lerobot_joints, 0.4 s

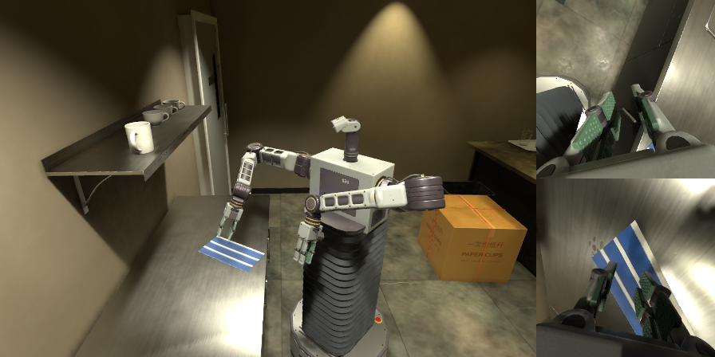R joints 110 88 -118 131 -120 66 -5, 510 -375 70, 48 -7 -87, -71 55 -44, 40. L joints 128 35 -120 133 -95 67 2, 437 72 129, 37 2 -93, 93 -7 37, 29. Torso joints 363. Camera 1216 727 944, -62 -67 -41, -73 68 -3
{"right_j1.pos": 109.7, "right_j2.pos": 87.9, "right_j3.pos": -118.4, "right_j4.pos": 131.2, "right_j5.pos": -120.1, "right_j6.pos": 65.9, "right_j7.pos": -5.3, "right_grip.pos": 36, "left_j1.pos": 127.5, "left_j2.pos": 34.8, "left_j3.pos": -119.9, "left_j4.pos": 133.2, "left_j5.pos": -94.7, "left_j6.pos": 67.4, "left_j7.pos": 1.8, "left_grip.pos": 26, "t1.pos": 362.8}

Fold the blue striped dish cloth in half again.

{"right_j1.pos": 110.4, "right_j2.pos": 77.4, "right_j3.pos": -116.5, "right_j4.pos": 124.6, "right_j5.pos": -108.3, "right_j6.pos": 73.1, "right_j7.pos": 8.3, "right_grip.pos": 38, "left_j1.pos": 131.8, "left_j2.pos": 52.6, "left_j3.pos": -126.7, "left_j4.pos": 134.2, "left_j5.pos": -87.9, "left_j6.pos": 69.1, "left_j7.pos": -22.3, "left_grip.pos": 26, "t1.pos": 362.4}
